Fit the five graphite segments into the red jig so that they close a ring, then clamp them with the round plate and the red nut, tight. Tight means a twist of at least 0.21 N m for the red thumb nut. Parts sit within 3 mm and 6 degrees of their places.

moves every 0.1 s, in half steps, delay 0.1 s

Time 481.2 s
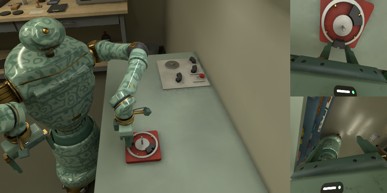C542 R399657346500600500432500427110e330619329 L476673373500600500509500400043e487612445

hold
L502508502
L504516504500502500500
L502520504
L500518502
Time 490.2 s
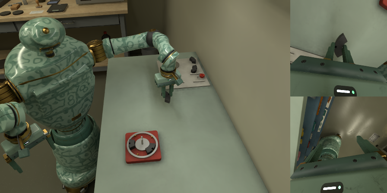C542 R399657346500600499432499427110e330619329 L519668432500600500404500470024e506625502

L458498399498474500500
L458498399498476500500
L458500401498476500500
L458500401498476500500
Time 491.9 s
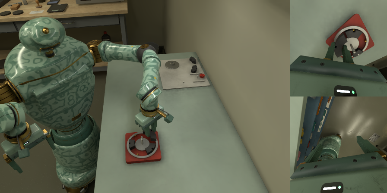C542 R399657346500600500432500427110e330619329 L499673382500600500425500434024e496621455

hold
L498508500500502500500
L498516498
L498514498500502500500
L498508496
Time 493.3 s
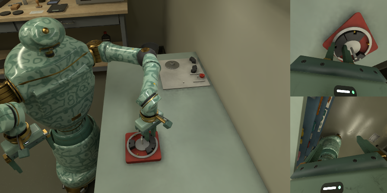C542 R399657346500600499432500427110e330619329 L498680382500600500424500435024e497625454

hold
hold
hold
L500484502
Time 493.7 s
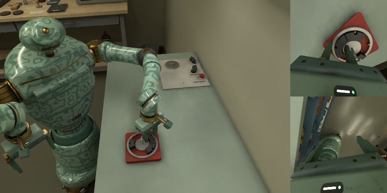C542 R399657346500600500432500427110e330619329 L499680382500600500424500435038e497625454

L502458506
L510444527500504500500
L525448562500506500500
L537464587500508500500
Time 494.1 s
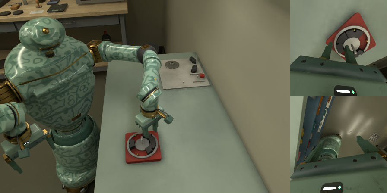C542 R399657346500600500432500427110e330619329 L500673384500600500423500436038e498621457

L542480597500508500500
L542492601502508500500
L544496601502508500500
L544498603500510500500
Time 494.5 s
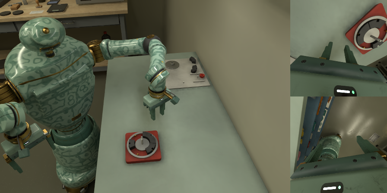C542 R399657346500600500432500427110e330619329 L508668404501600500420500440038e504619476

L544500603500510502500
L544500603502508502500
L544500603502508500500
L544500601502508500500
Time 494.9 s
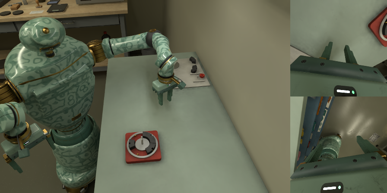C542 R399657346500600500432500427110e330619329 L518668426500600499416500446038e506622497

L544500603502508500500
L544500603502508500500
L544500603502510500500
L544500601502510500500
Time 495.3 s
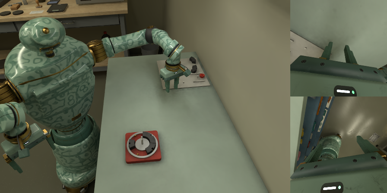C542 R399657346500600500432500427110e330619329 L528668448500600499413500451038e503625516

L544500601502508500500
L544500601500508500500
L544500601500508500500
L544500601502508500500
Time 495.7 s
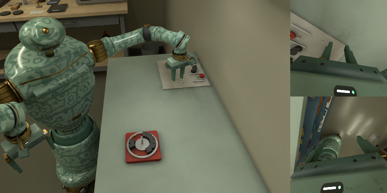C542 R399657346500600500432500427110e330619329 L538668470500600499410500457038e498629529

L544498601502508500500
L544500601502508498500
L544500601500508498500
L544500601500508500500
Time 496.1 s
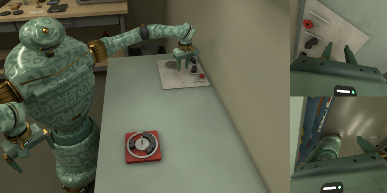C542 R399657346500600500432500427110e330619329 L547668492500600500407500463038e493631537

L544498601502508500500
L544500601502508498500
L546500599502508498500
L544502597502508498500
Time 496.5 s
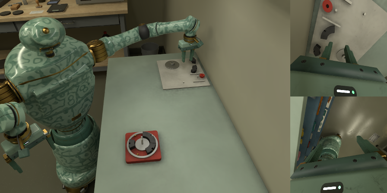C542 R399657346500600500432500427110e330619329 L557668515499600499405499469038e492632539

L541504589502506498500
L534510572502504498500
L521514542502504498500
L510514521
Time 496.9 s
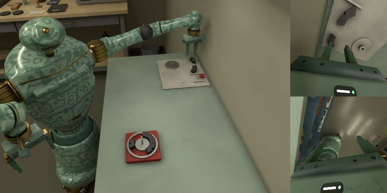C542 R399657346500600499432500427110e330619329 L565669534499600499404499474038e495631534

L505506510
hold
hold
L500500500
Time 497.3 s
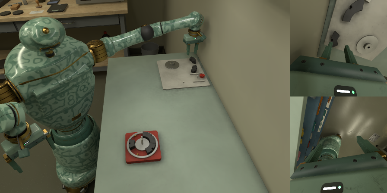C542 R399657346500600499432500427110e330619329 L567671537500600500403500475038e496631533

hold
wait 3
L500498498
hold
hold
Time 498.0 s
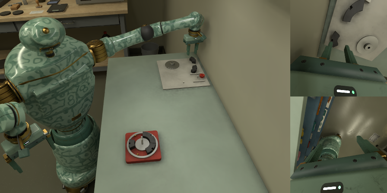C542 R399657346500600499432500427110e330619329 L567671536500600500403500475038e496631533

hold
L498516498500500500531
L498534496500498500500
L500542498
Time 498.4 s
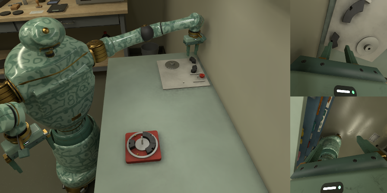C542 R399657346500600499432500427110e330619329 L567674536500600500403500475056e496631534

L500540500
L500532500
L498520500
L498508500
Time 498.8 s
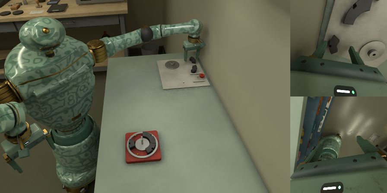C542 R399657346500600499432500427110e330619329 L567682536500600500403500474069e495634535

hold
hold
L500500500500498500460
L500500500500498500460
L498498500500500500460
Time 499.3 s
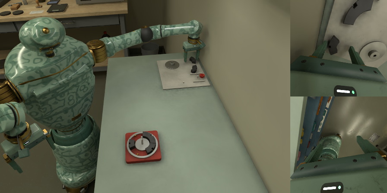C542 R399657346500600499432500427110e330619329 L567682536500600500404500473065e495634535

L498498500500500500485
hold
hold
L500484500
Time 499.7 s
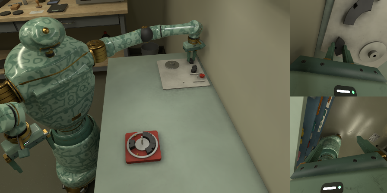C542 R399657346500600499432500427110e330619329 L567682535500600500404500473024e494634536

L500458500
L489442485500492500500
L472438456500480500500
L460450431500472500500
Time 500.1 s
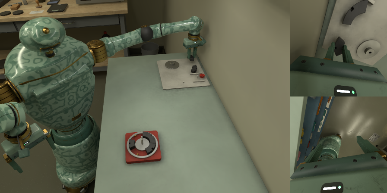C542 R399657346500600499432500427110e330619329 L566675534500600500404500471024e494633535

L451472416498468502500
L447490410498466502500
L444498406498466502500
L444500404498468502500
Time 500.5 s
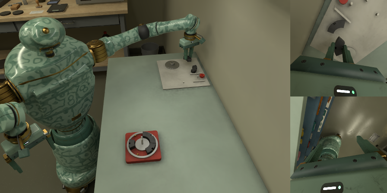C542 R399657346500600499432500427110e330619329 L557668517501600501414502449024e491632541

L444500404498468504500
L444500406498466504500
L446500406498466502500
L446500406498468502500
